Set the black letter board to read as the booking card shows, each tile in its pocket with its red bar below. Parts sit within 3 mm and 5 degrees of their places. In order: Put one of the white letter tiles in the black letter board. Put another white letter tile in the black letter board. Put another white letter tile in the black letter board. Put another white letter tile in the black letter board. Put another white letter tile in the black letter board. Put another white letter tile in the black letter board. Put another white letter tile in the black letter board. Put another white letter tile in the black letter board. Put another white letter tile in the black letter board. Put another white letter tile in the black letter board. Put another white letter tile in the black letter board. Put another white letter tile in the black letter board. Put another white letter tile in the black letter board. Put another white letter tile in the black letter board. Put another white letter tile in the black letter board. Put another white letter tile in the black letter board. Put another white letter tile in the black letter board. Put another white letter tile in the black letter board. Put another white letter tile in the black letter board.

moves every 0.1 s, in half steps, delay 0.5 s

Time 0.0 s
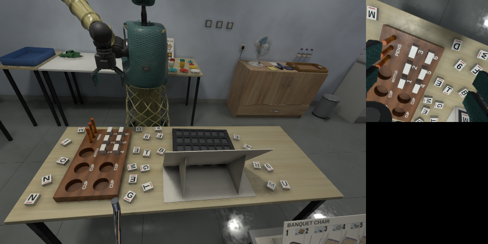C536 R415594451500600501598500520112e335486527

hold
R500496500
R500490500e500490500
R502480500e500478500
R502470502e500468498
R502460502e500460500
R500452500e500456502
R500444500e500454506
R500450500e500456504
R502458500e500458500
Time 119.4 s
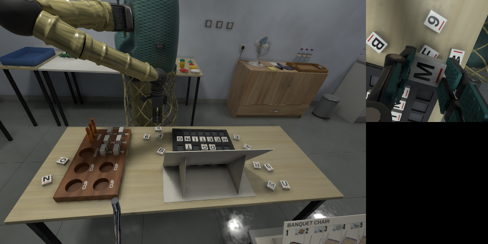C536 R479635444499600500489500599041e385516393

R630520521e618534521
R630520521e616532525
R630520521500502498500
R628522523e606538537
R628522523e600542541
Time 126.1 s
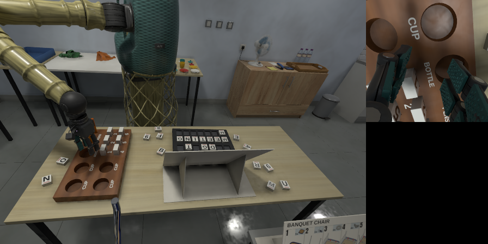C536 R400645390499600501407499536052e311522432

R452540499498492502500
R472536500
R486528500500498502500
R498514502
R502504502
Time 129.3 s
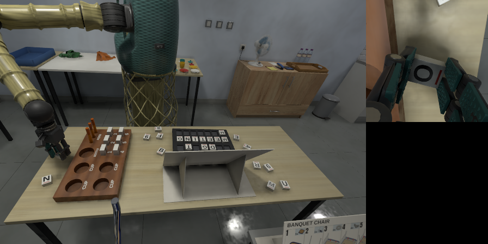C536 R369654390500600500402500519041e293532457

R626494543500522500500e585472403
R622498543502522498500
R620502541502522498500
R620504543500522498500e607490413
R624504545500524498500e613502419
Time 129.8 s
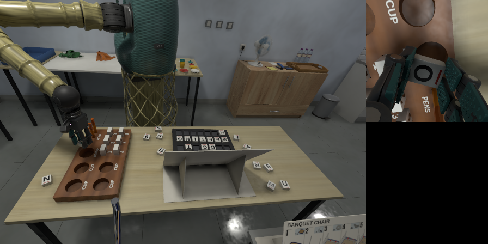C536 R397642398499600501406499535041e303525442

R623506547500524498500e617510425
R621506547500524498500e625510431
R621508547500524498500e627518439
R621510547500522498500e629524447
R619510547500522498500e626524455
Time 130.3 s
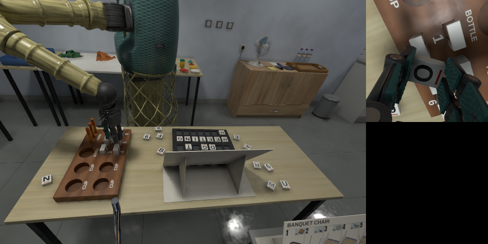C536 R433642410499600500417499555041e336519412

R620508545500524498500e626524463
R621510547500524500500
R621510547500524500500
R621510547500524498500
R620510545500524498500e612546495
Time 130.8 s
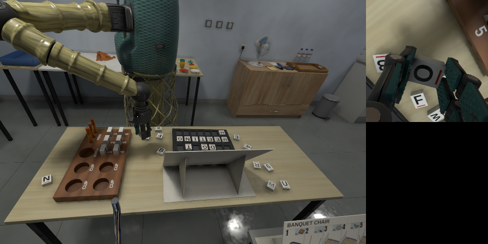C536 R463644421499600500429499571041e364523398

R620508545500524498500e610554503
R620510545500524498500e616544509
R622510545500524498500e620532515
R621510547500524498500e616532521
R620510545498524498500e612534527
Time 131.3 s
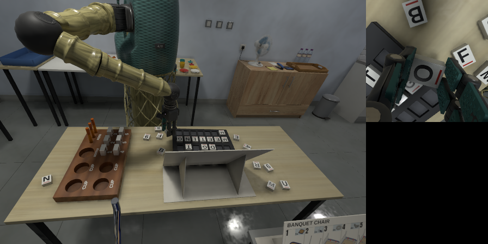C536 R495646433498600500447499585041e401528391

R616512545498522498500e610534533
R612514543500522498500e602536537
R602516539500520498500e588534537
R588518533498518498500e578530537
R570522525498514498500e562526533
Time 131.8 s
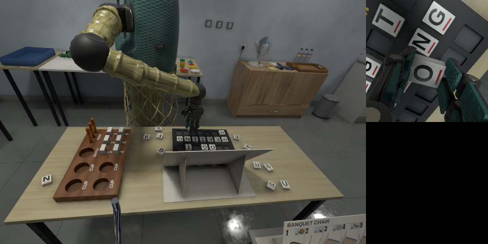C536 R528649446499600501468499595041e433540394

R554526519500510498500e548526529
R532530510500506498500e526524518
R514528504e510522510
R502518498
hold
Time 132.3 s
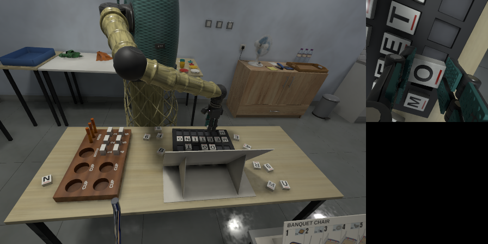C536 R556653457499600500487499599041e459549403

hold
hold
R500504500
R500508500
R500510500
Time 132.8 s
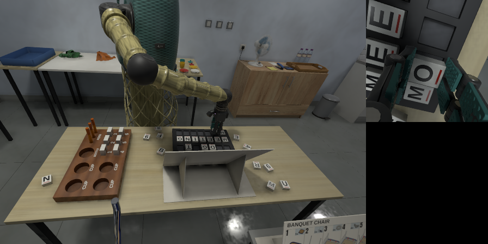C536 R564660459500600500492500600041e467555408

R500512500
R500514502
R500514502
hold
hold
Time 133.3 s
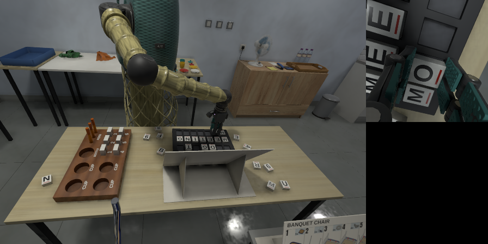C536 R564662459500600500492500600041e467555408

R500500500500500500511
hold
hold
R500500500
hold
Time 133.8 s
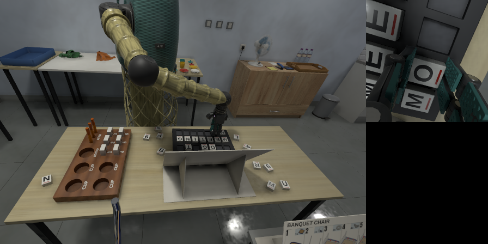C536 R564664459500600500492500600041e467556409

hold
R498480500e492492494
R492460498e488478488
R472446486500498500500e468466476
R448444475500496500506e446460465
R422446461500496500500e424452457
R403456453500494502500e406456455
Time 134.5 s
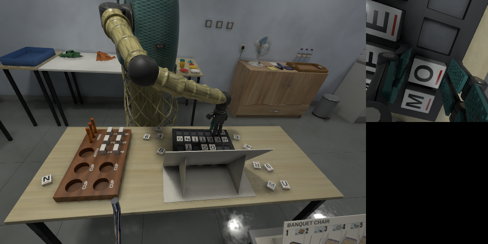C536 R564664459499600500492500600052e467556409

R395462447502492502500e394458457
R393466447502492502500e386460461
R391472447500492502500e388464469
R389474445500492502500e384464475
R389476445500494502500e380466481
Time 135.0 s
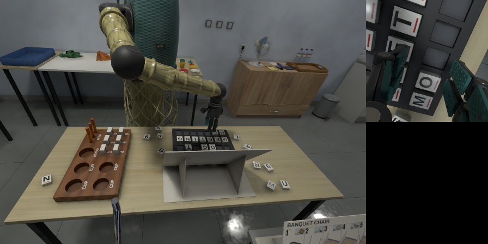C536 R551650453500600500489500599058e456547402

R389478445500494502500e376466487
R387482445502492502500e376468495
R389482443502492502500e372468501
R389484445500492502500e370474507
R389488445500492502500
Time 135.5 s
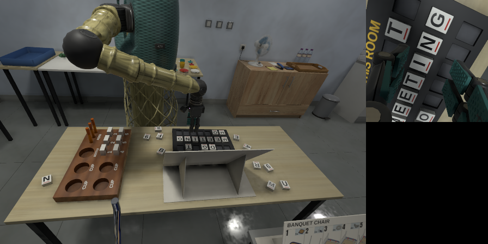C536 R522642439500600500482500598058e426536392

R387492445500492502500e376476523
R389492443500494502500e374486531
R389494445500494500500e376488537
R389498445500492502500e378490543
R389500445500492502500e387488547
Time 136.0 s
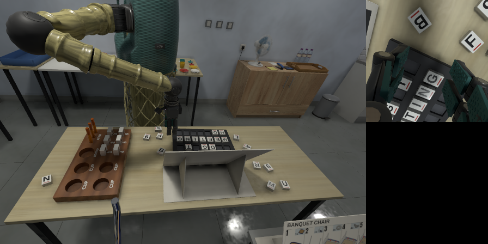C536 R491636424500600500475500597058e391528391

R389506447500492502500e389500553
R391504443498492500500e395494557
R389512445500492502500e407504557
R389512445500494502500e413506559
R391512445498494502500e421506559
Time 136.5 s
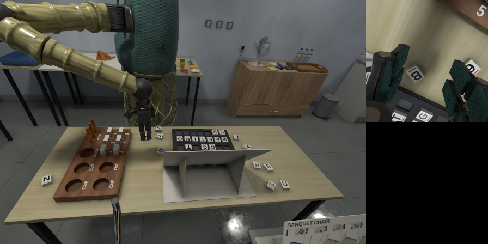C536 R461635409500600501468499595058e357523401

R391516445498492502500e427510559
R393518445500492500500
R391520445500494500500
R391522445498494502500
R393524447498492502500
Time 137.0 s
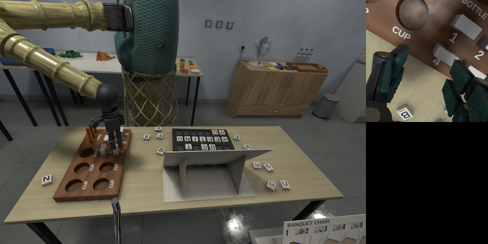C536 R430638395500600501462499592058e329524416

R395526447500492502500
R397528449500492502500
R401532451498494502500
R412534455498494500500
R426536463
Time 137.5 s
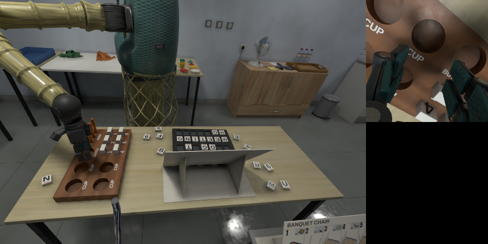C536 R400643380500600501455499589058e312526432

R444536471498496502500
R460538480
R478534488
R490528496
R498514498
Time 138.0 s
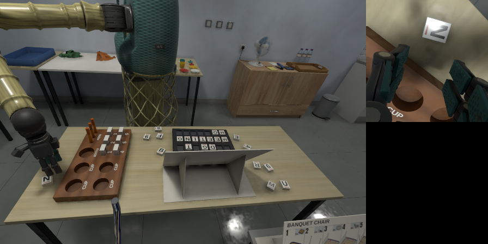C536 R373652367500600501449499586058e305528440

R502504502500500500500
hold
R502498502
hold
hold
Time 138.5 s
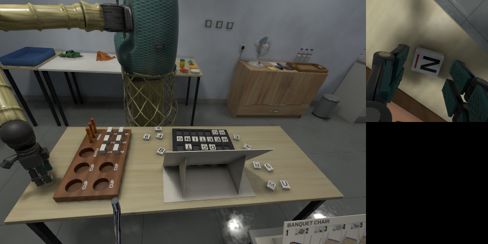C536 R365662363499600501448499585058e307529437

R502498502
R504498502
hold
hold
hold
R498512500500498500500
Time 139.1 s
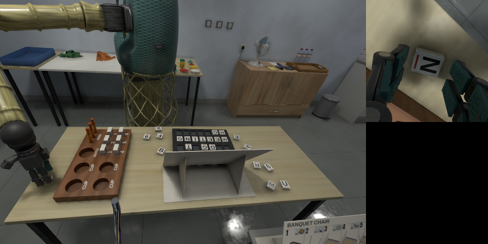C536 R365662363499600501448499585058e307529437

R498524500500496500500
R500526500e506516496
R502520500
hold
R502500502
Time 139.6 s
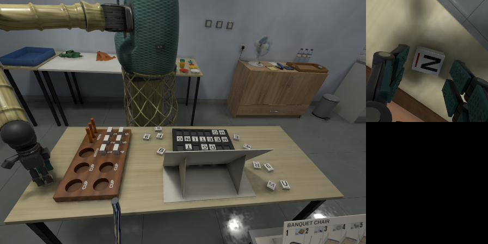C536 R365661363499600501448499585058e307529437

R502498502
R502498502500500500476
R502498500
hold
hold
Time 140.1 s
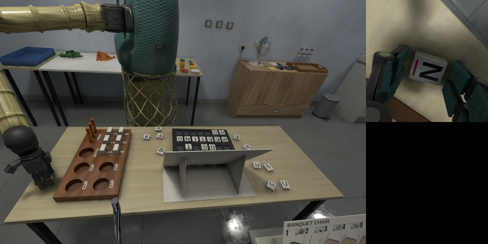C536 R365667363499600501447499585058e309532435

hold
hold
R502478502498500500490
R504454502
R514432510500494500500
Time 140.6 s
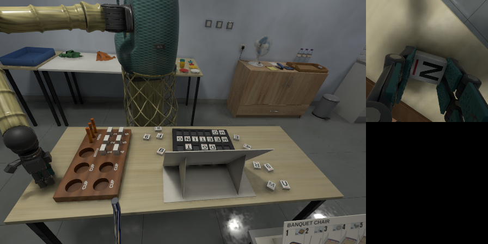C536 R365667363499600501447499585041e309532435

R528422518502488500500
R558424531502478502500
R586434545500466502500
R603450555500458502500
R611468561502456500500e520494472
R615482563502454500500e532496460
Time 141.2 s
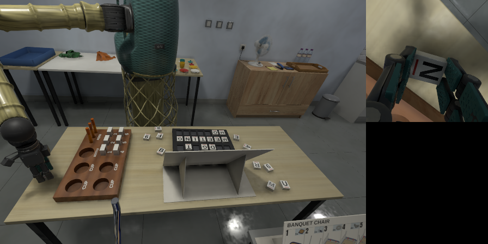C536 R368654365500600500443500582041e304530441

R617490563502454500500e541494452
R615494561500454500500e553490445
R613496563500454500500e561492441
R611496561502454500500e565492439
R609496561502454498500e575492437
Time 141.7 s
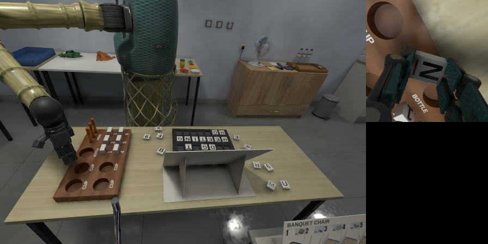C536 R391643377499600500420499559041e306527439

R611498559502454498500e583492435
R615498561500454500500e593494433
R615500561500454500500e607496433
R615502561500454500500e613494435
R613502559502454498500e621496441
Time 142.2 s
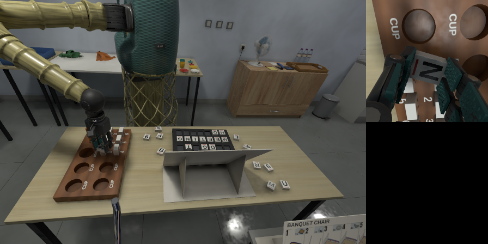C536 R422641393498600500402498520041e321525423

R611506559502454498500e623504449
R613508559500454498500e626510455
R613508559500454500500e634510461
R615508559502454500500e638508468
R613514561502454500500e636514475
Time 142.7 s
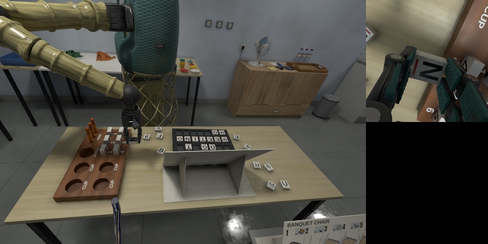C536 R453641409498600499403498477041e348523405

R613512557500454498500e634508483
R611514557500454498500e636514493
R611512557500454498500e634514501
R613512557500454498500e632514507
R615512559500454498500e628516515
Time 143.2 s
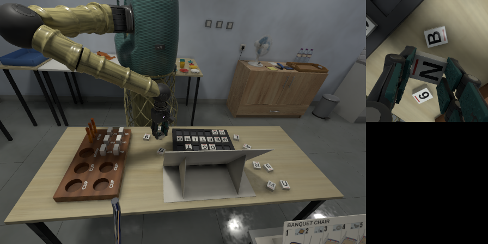C536 R484644425498600500422498438041e383524393

R613514557500454498500e626522523
R609514555502454498500e620522529
R605516553502456498500e612522533
R595520549500460498500e598522533
R584520543500466498500e584524533
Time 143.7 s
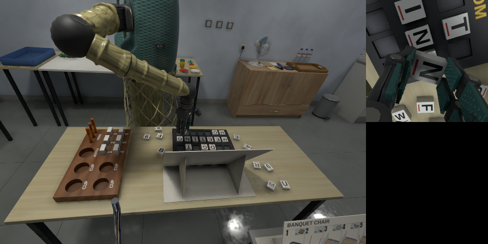C536 R515648440499600500456499410041e421528391

R568524535500472498500e566522529
R552526525500480498500e550524525
R530530514500488500500e530526516
R512528504
R502516500500498498500
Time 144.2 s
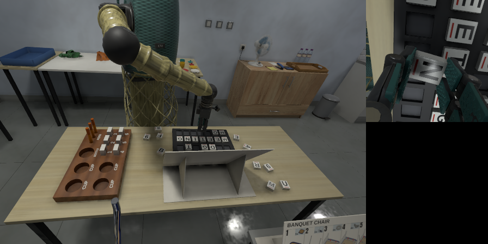C536 R543653454499600500495500400041e453533399

hold
R498500500
hold
hold
hold
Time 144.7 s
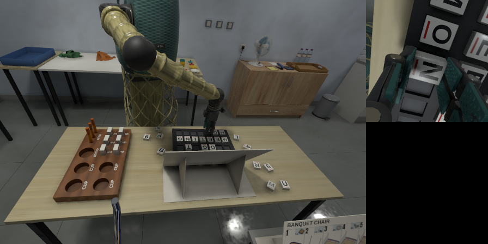C536 R553660459499600500508500400041e465540405

R498500500
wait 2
R500500500
hold
R500500500
R500502500
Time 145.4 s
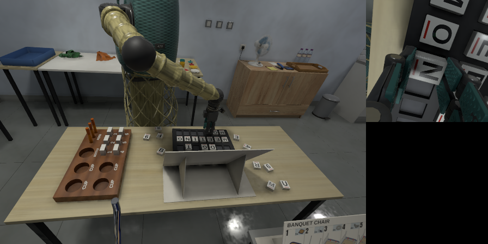C536 R553660459500600500509500400041e465540405

R500506500
R502510500
R502512500
R500512500
R500512500
R500510500
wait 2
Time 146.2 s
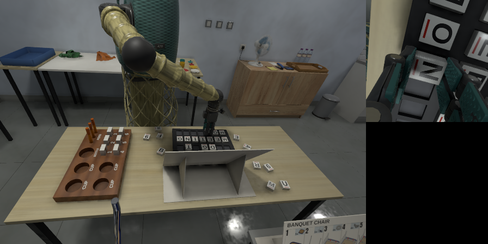C536 R553661459500600500508500400041e465541405

R500500500500500500511
hold
hold
hold
R500500500
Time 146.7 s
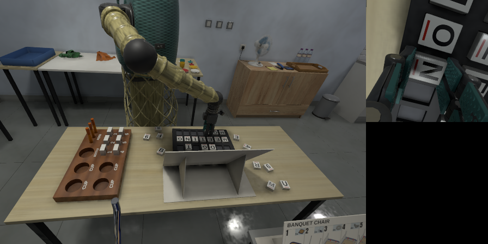C536 R553664459500600500509500400041e466542405

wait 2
R494480500e490492494
R486462498e480480488
R460458494500504500500e464468480
R430468489500506500506e444466471
R402476481500506500500e422466465
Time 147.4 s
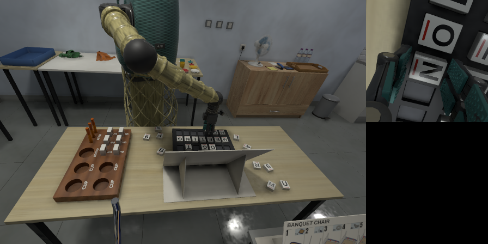C536 R553664459500600500509500400052e466542405

R384484479500506502500e406472463
R378490477500508502500e400480467
R376498479500508502500e394482469
R376500479500508502500e394484475
R374502479500508502500e388486479
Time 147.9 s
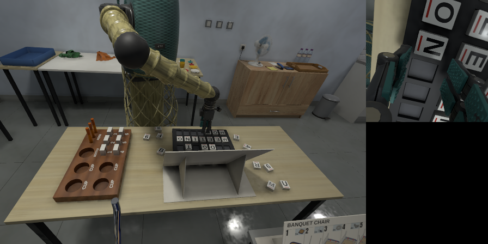C536 R544656457500600500506500400052e458536401

R376500477502508502500e384486485
R376502479502508502500e380490491
R378502479500508502500e382488497
R384506481500508502500e382488501
R396508481500508500500e392496509
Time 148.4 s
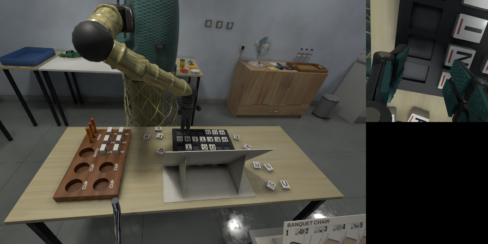C536 R512654452500600499499499400058e430530393

R410512483500506502500e404502511
R428518487500504502500e430506511
R444522489500504502500e448508509
R464524494
R478524498
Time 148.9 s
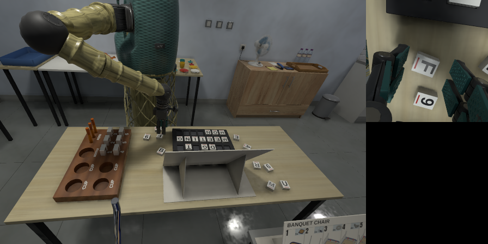C536 R479654446500600500492500400058e398527391

R492514498
hold
hold
hold
R500512502
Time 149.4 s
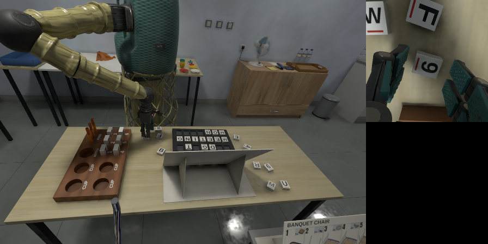C536 R460660443499600500488500401058e378529394

R500524502500500498500
R502526500
R502520500e502522502
R500512502e500516502
hold
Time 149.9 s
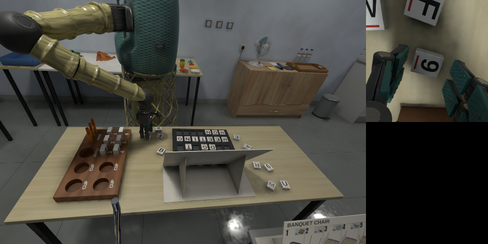C536 R459661442499600500488500401058e378529394

hold
R500498500500500500476
hold
hold
hold
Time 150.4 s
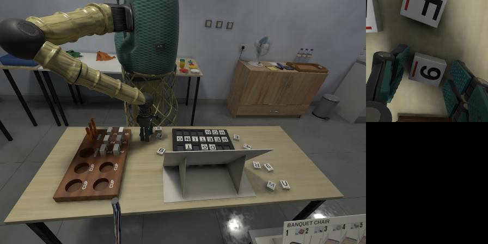C536 R459667443500600500488500401058e379534394

hold
hold
R502482500498500500490
R506462502
R524448506500498500500e516466496
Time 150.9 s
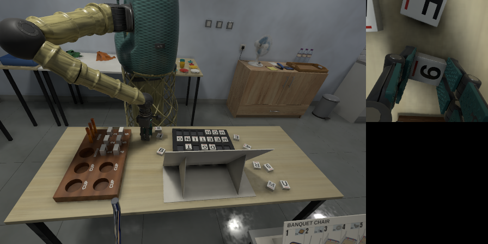C536 R459667443500600500488500401041e379534394

R550446513502496502500
R580456517500492502500e578482487
R604470521500490500500e604492487
R616484525500490500500e620502489
R620492525500492500500e624506495
R620496527500492500500e622508501
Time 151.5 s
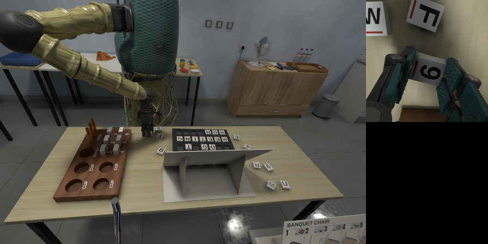C536 R464657444500600500489500401041e383527393

R620498525500490498500e616510507
R616500525500490498500e610510513
R610504523500490498500e600516517
R598508521500492498500
R584510517500494498500e572520519
